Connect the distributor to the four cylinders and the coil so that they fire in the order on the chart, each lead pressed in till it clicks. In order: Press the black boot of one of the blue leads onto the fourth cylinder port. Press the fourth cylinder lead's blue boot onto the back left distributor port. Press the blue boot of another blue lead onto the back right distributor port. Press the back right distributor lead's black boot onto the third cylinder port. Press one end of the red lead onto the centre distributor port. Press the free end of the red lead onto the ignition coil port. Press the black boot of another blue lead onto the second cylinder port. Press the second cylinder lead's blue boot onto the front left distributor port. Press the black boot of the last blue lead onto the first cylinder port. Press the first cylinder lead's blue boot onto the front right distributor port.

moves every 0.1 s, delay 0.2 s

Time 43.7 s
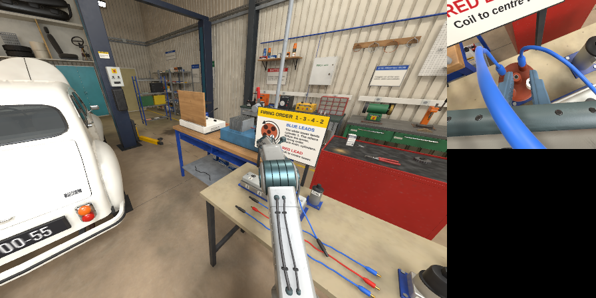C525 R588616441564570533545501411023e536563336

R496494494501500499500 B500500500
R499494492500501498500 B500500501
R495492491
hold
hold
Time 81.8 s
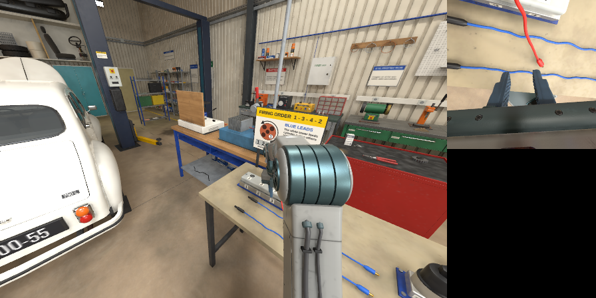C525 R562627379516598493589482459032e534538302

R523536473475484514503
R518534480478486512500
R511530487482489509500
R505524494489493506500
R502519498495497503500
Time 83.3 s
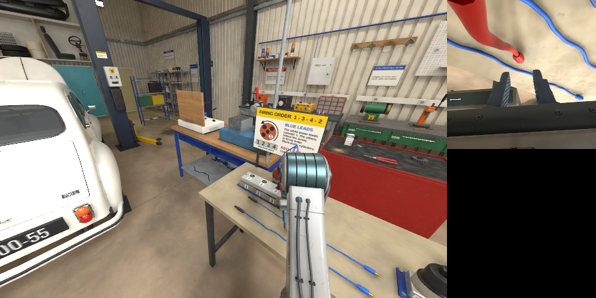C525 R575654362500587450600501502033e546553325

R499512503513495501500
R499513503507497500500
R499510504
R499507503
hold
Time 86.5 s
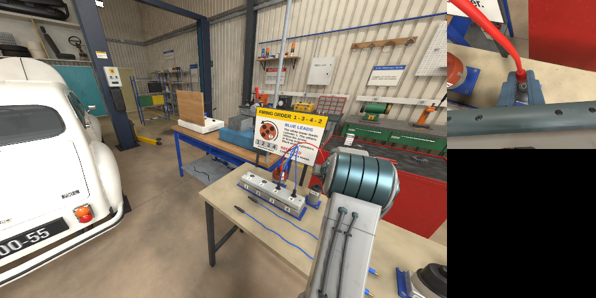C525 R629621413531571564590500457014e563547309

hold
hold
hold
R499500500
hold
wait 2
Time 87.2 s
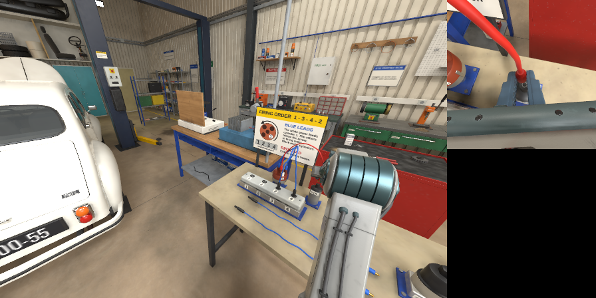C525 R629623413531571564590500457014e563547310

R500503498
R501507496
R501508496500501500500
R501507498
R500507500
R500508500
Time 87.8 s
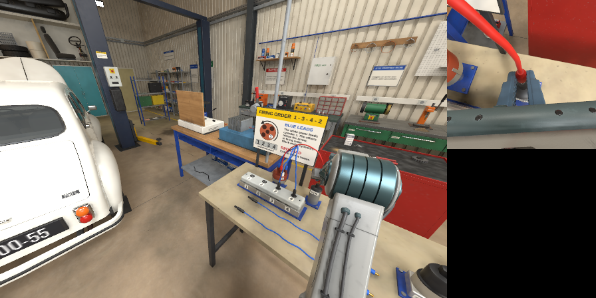C525 R629626412531571563590500456014e564547309

R500506500
hold
hold
hold
R500507500
R500511500
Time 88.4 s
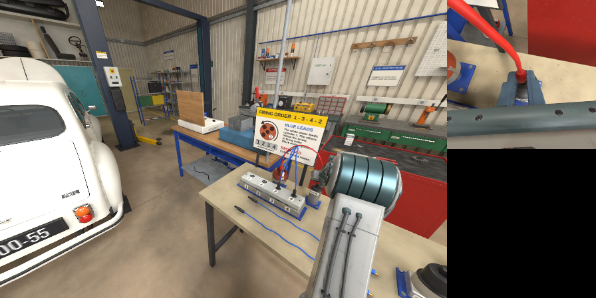C525 R629628412531570564590500456014e565547310

R500514500
R500517500
R500517501
hold
R500509501
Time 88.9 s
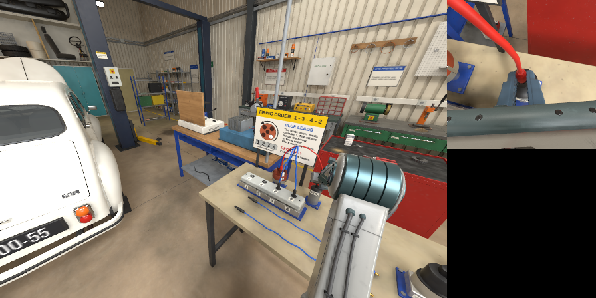C525 R629630412532569565590500456014e567548310

R500504501
R500500501
R500497501
hold
hold
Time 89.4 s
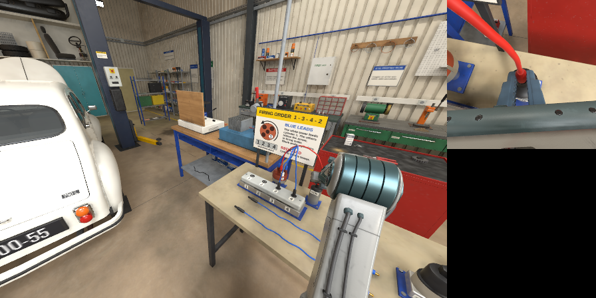C525 R629630412532570564590500456014e566548310

R500498500
R500499500501500499514
R500499500501500499509
hold
hold
R499499499
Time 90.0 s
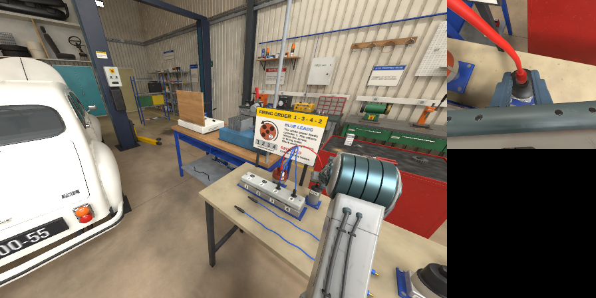C525 R629630412532571563590499456023e566548310

R497494495
R495487490
R492481484
R491479481
R494486487
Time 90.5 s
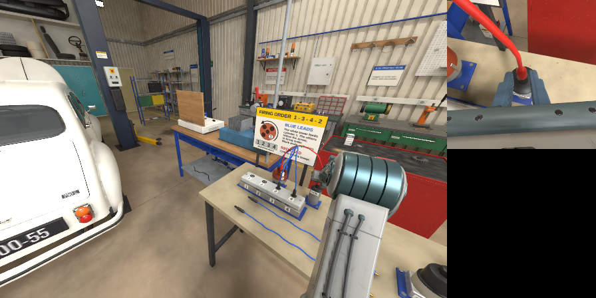C525 R628627410532570564590499456023e564546308

R498495495
hold
hold
hold
hold
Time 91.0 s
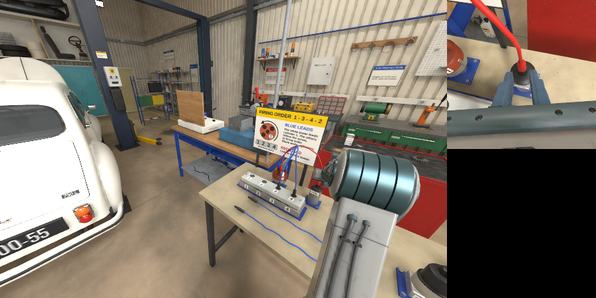C525 R626622405531570564590500456023e560542302

R496496494
R490491486
R480489478
R470492472500500501500
R462495467499503505500
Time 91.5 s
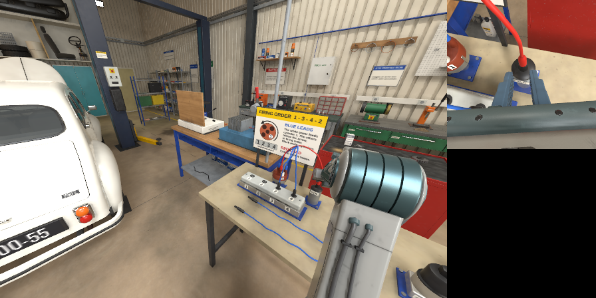C525 R623619401532570564590500456023e559540300

R459498464498508510500
R458502468497514517500
R459505473497518523500
R458508480496521526500
R456510487496521527500
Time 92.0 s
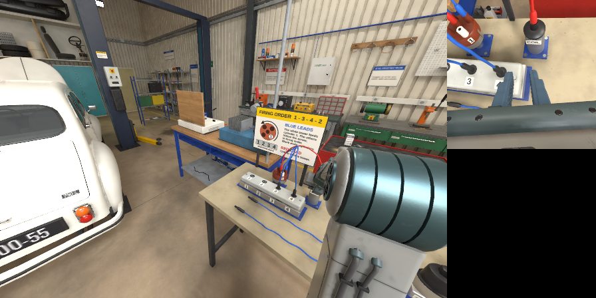C525 R605617386528575560584511447023e546533285

R455513498496521527500
R456516507496521527500
R458518515496521527500
R461517521496521527505
R464517525496521527500
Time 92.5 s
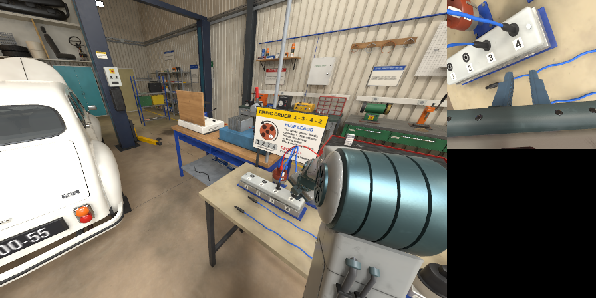C525 R580624382507588547541540418023e541532283

R466517528496521527503
R467517529497521527500
R468517530497521526503
R469518530497521526500
R469520530497520527504
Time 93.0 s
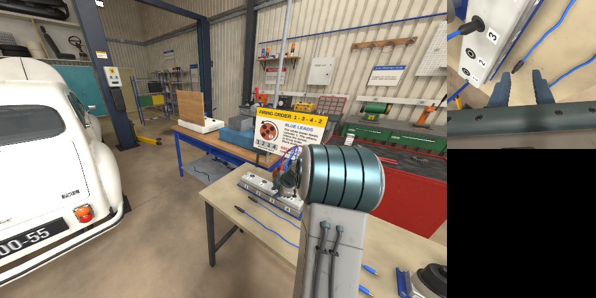C525 R562633396481588543485541410034e542537299

R472521529498521527500
R475523527498521526500
R480524521498518522500
R487523514498514518500
R494520507499509512500
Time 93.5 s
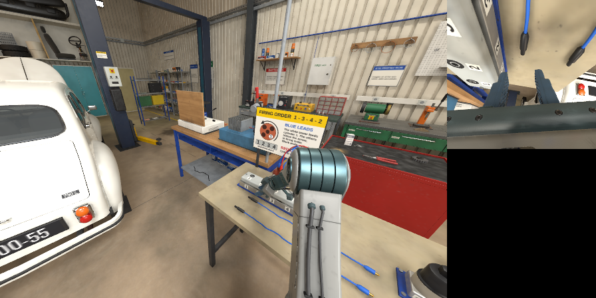C525 R546645411459576550439518423038e546545314

R499517503500505506500
R500510501
R500504500
hold
hold
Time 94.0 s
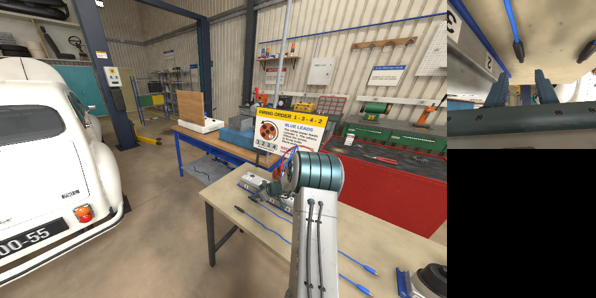C525 R544653414455571554428507431038e550551321

R501503500500500500497
R501507501499501500489
R501513502499501499500
R501516502499501499495
R502517501
R502515501
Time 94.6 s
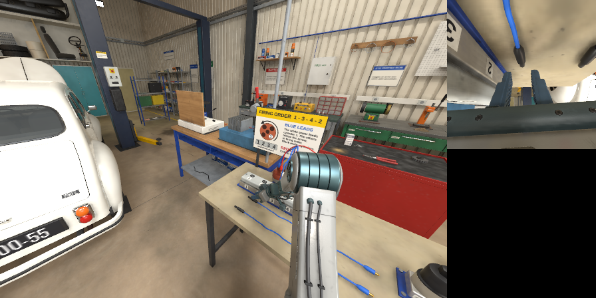C525 R544655414455571554428507431027e550552323

R501511500
R500507500
hold
R500500500500501500478
hold
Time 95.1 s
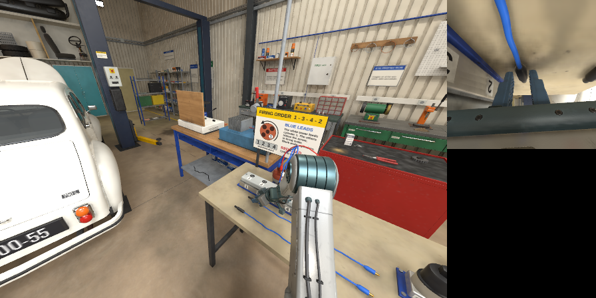C525 R545663415456572554427507432022e552556326

R500500500500500500500
hold
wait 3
R500490500
R500481499500499499500
R500475499500496494500
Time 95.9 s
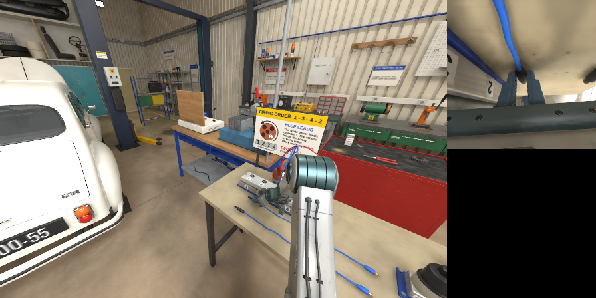C525 R545663415456572554427507432014e552556326

R500475499500492489500
R500475499500487481500
R501477498500483475500
R502477499500481472500
R503477500500481472500
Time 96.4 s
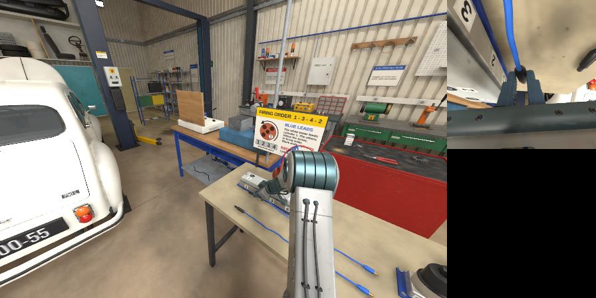C525 R545651415462578550437518424014e546550320

R503476501500481472500
R504476502499481472500
R504476503499480471500
R505476505500480471500
R506476507500480472500
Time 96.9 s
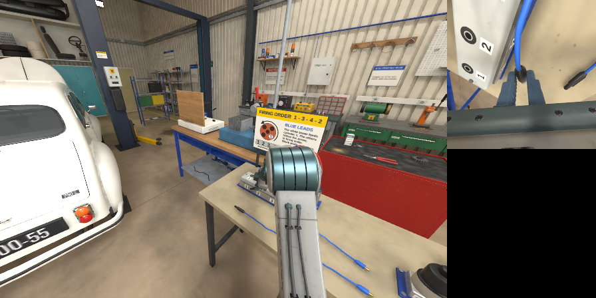C525 R546639415489591541481538410014e532545315

R507476510500481472500
R509478513500481472500
R511481516500481472500
R515485519500481472500
R518489521500481472500
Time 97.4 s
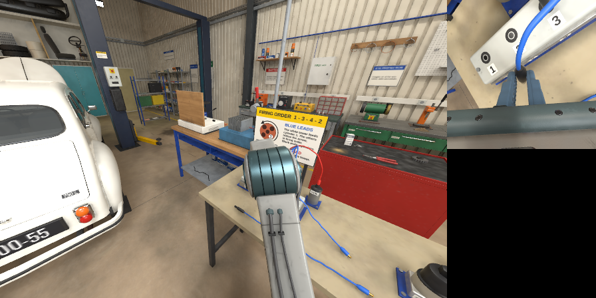C525 R550626419521588542534534412014e521545313

R520495524500482474500
R522501526500484478500
R520515522500491486500
R516527516501497495500
R508529509
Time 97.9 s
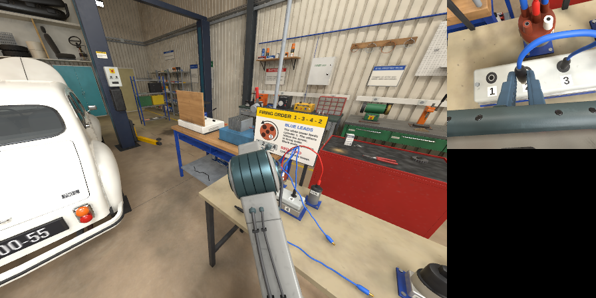C525 R559621431544573552571508430014e515550318

R503522503
R500512500
hold
hold
R500499499
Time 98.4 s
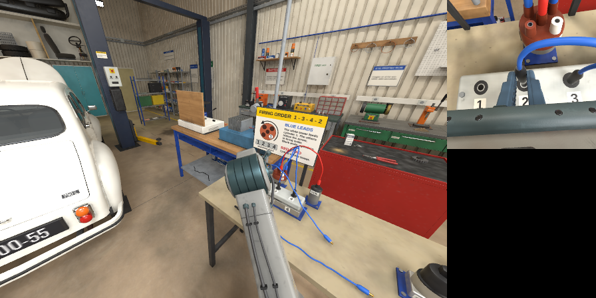C525 R563633435546571554573505432014e514556326

hold
hold
hold
hold
hold
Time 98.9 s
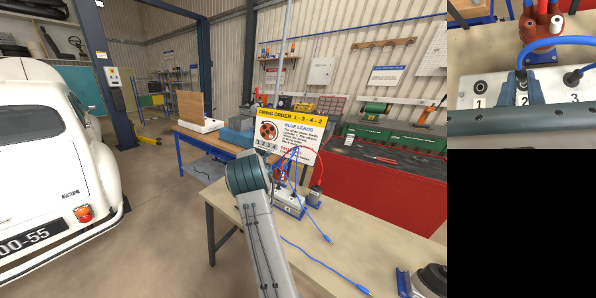C525 R563633435546571554573505432014e514556325

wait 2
R500502499499500498500
R499504499
R499506500499500498500
R500506500
R500508500
R500509500
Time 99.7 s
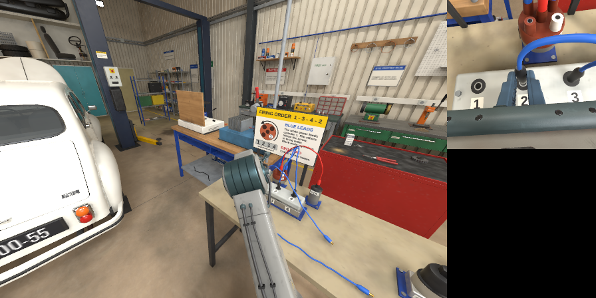C525 R563635435547570553573503431014e512557326

R500506500
hold
hold
hold
R501508500
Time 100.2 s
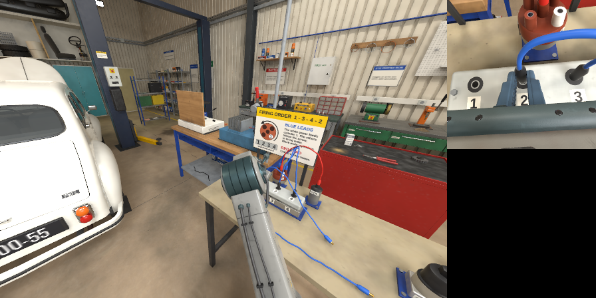C525 R563637435547570553573503432014e511559327

R501516500
R501519500
R501517500
R501515500
hold
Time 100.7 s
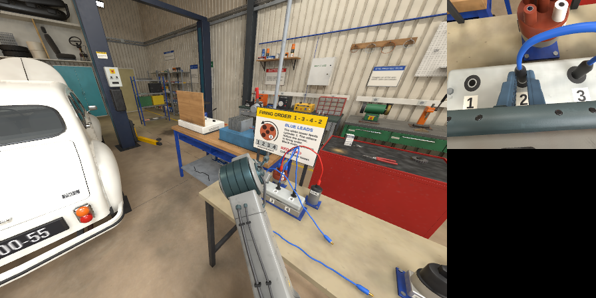C525 R563641435548569554573503432014e510560329

R501507500
R501503500
R501500500
R501497500
hold
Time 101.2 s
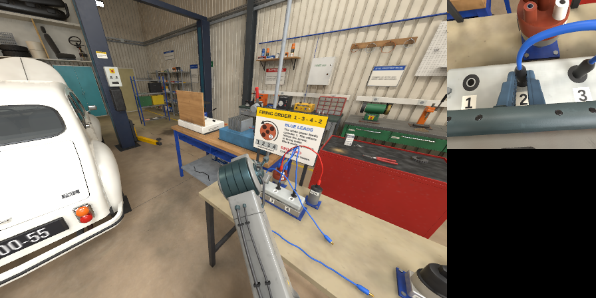C525 R563641435548569554573503432014e509561329

hold
hold
hold
R500499500500500500514
R500499500500500500509
R499500499
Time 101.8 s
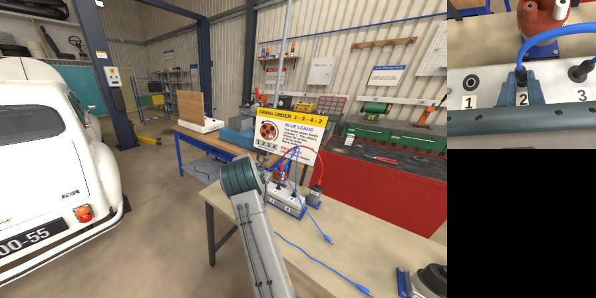C525 R563641435547570553573503432014e511560328

R496494496
R492487491
R487481486
R486480484
R490486489
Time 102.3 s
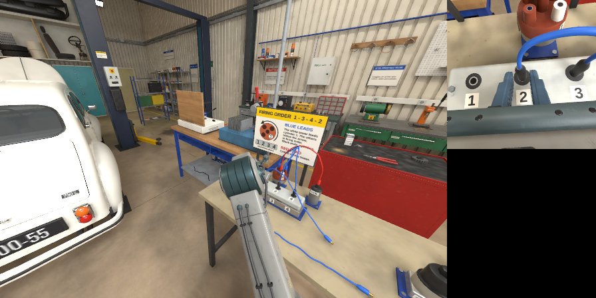C525 R561638433547570553573503432023e510558326

hold
hold
R501501500
R501499498
R499493494499499500500
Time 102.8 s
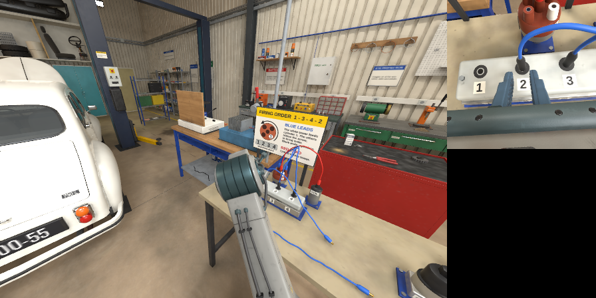C525 R558633429547570553573503432023e508554320

R498486487497497500500
R505481477491492500500
R517477469485487501500
R530475461480483501500
R537476454477481502500
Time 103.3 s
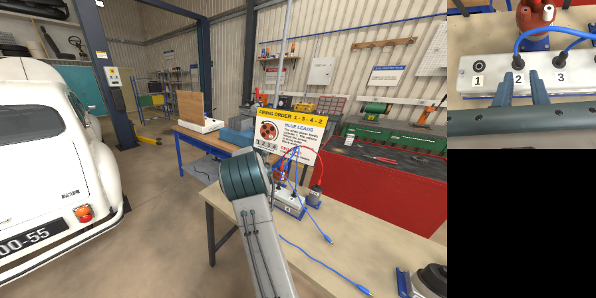C525 R558628424544573551576499436023e513548315

R541483450475479502500
R544493449475478502500
R546505449475479502500
R546514448475479502503
R545522449474479501500
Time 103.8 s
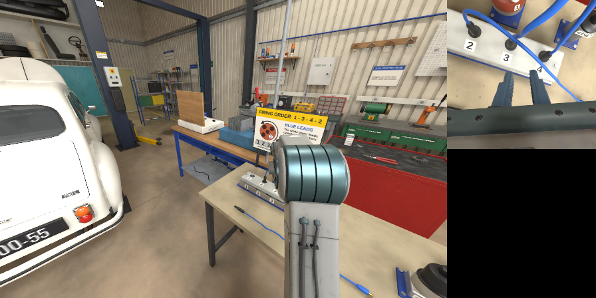C525 R574619403530590533592483465023e535538302

R544526449474479501505
R544528451474479501500
R544529451475479502506
R543532452475479502500
R540534455476480501503
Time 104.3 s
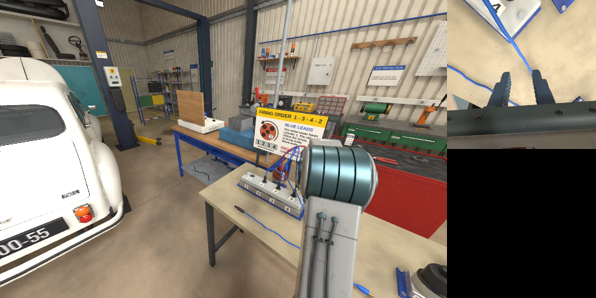C525 R599629373520598495597481516031e547540305

R532535465478483501500
R522533476482486500500
R511528489489491500500
R503522497495495500500
R500512500
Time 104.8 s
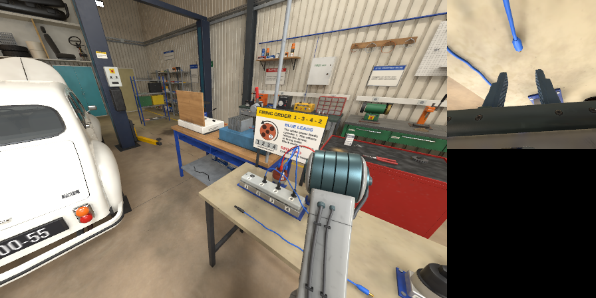C525 R617647353524590464586498551040e556548315

hold
hold
R499504501501499500495
R498509502502498501486
R496513503504497502500
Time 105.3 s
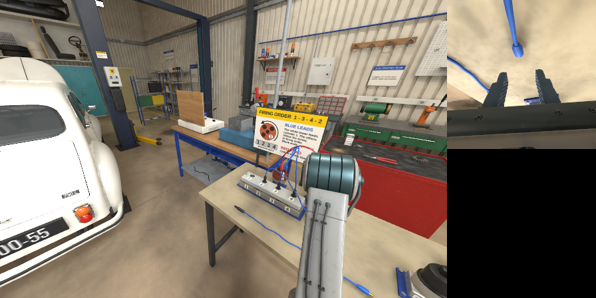C525 R618653352525589461584500555040e557551319

R495516504505496503495
R495517504504497502500
R496515504
R498510503
R499506503
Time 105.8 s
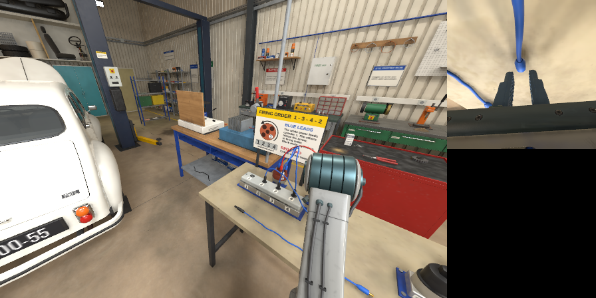C525 R617659354524591468581499559021e558551319

R499503501
R499501500500500501479
hold
hold
hold
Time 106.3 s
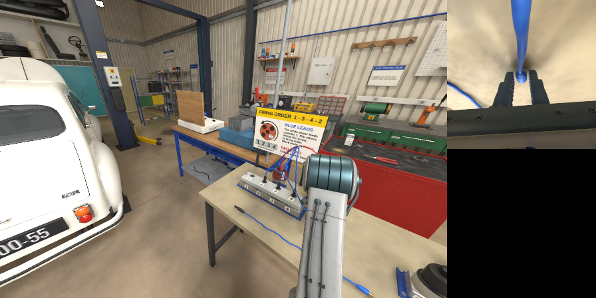C525 R616663355524592468581499559021e558553320

R500500500
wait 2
R500490499
R500479499501501500500
R493468505504504499500
R482462513509508499500
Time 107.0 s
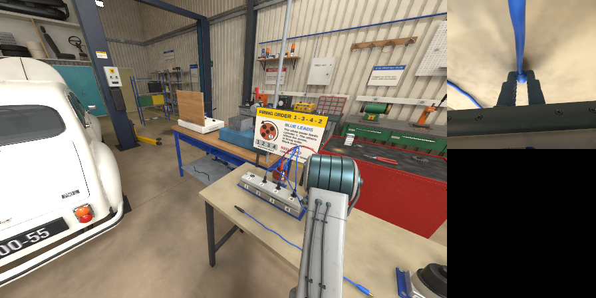C525 R616662354524592468581500559014e558552320

R468459524515513499500
R459458532519518500500
R454460538520520500500
R452463540521520500500
R452464541521519499500
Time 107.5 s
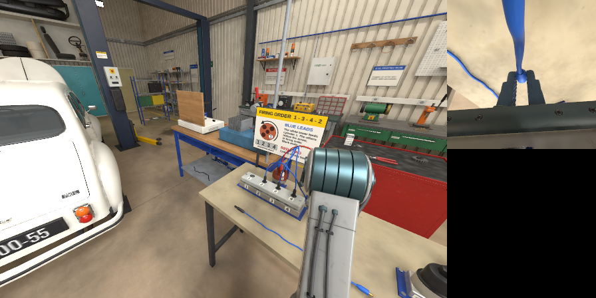C525 R604642364521596483590488542014e550543309

R452464541521519499500
R452464541521520499500
R453464541522520499500
R457465545522519499500
R462466550522519500500
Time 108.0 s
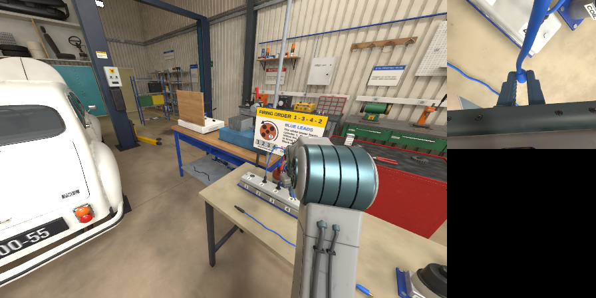C525 R582625383521597510597478505014e539537299

R475472558521520500500
R489479564521520499500
R509492568522520499500
R526502566522519499500
R537513562521518499500
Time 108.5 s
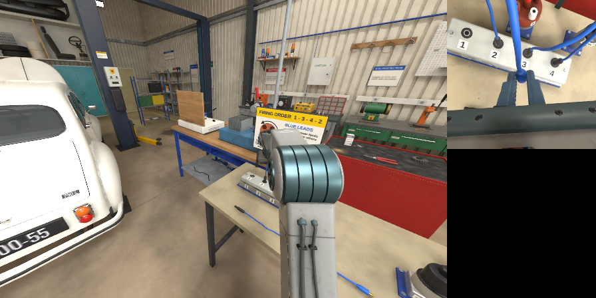C525 R563608410532588536591483463014e531539305

R538521556519517499500
R531529543512511499500
R523532529
R517529516
R510523509
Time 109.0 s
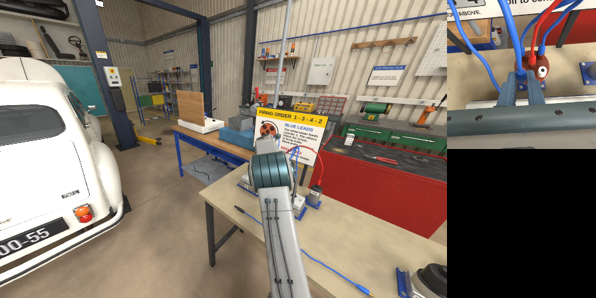C525 R577612441548571552574500432014e528556328

R505512503
R502504500
hold
hold
hold
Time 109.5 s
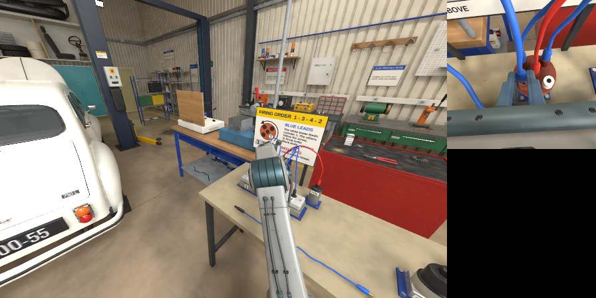C525 R583623448549570552573501431014e530562335

R500503500500500499500
R500506499
R499507499
R500506499501500500500
R500508500
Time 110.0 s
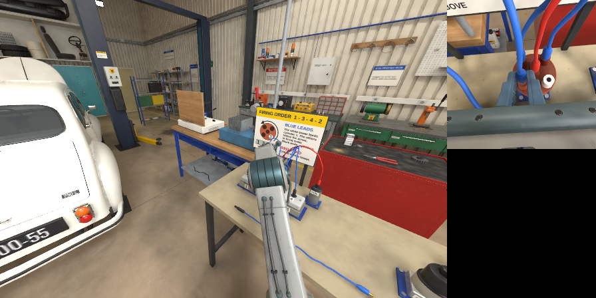C525 R583625448549569552573500432014e529563335

R500509500
R500506500
hold
hold
R500506500
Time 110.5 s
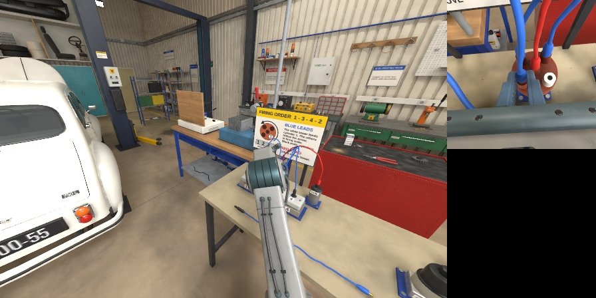C525 R583628448549568554573501432014e528563336

R500510500
R500514500
R500518500
R499518500
R499514500
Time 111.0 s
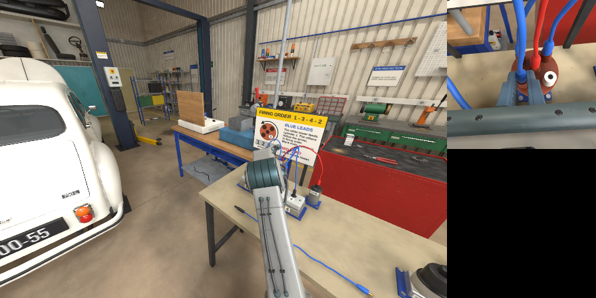C525 R583630448550568554573501432014e528564336

R499509500
R500504500
R500500500
R500498500
R500497500
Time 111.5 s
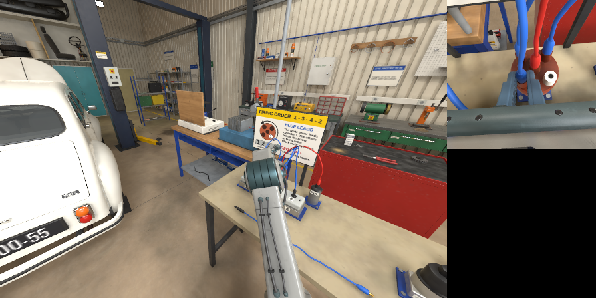C525 R583630448550568554573501432014e527564336

hold
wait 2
R499498499
R499498499500500500514
R499499499500500500509
hold
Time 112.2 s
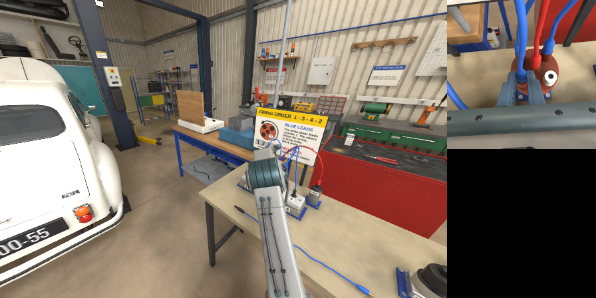C525 R583630448549569553573500432014e528564336

R500501500
R500499500
R496493495
R491486489
R484478483
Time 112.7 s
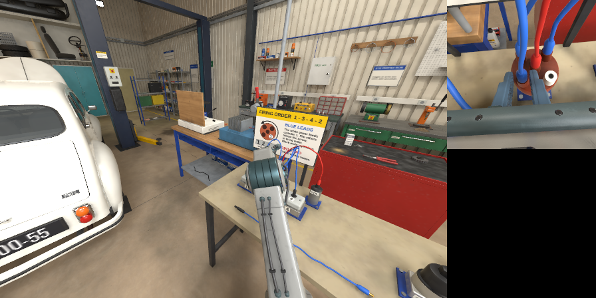C525 R582629448549569553573500432023e528564336

R480472478
R475466474
R473462470
R475465473
R481472478
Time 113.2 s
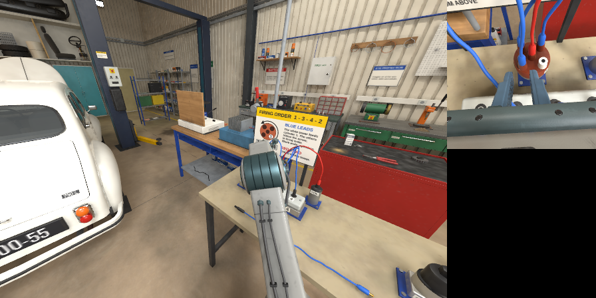C525 R572615437549569553573501432023e523554325

R490485488
R496495496
hold
hold
R495501494500501501500
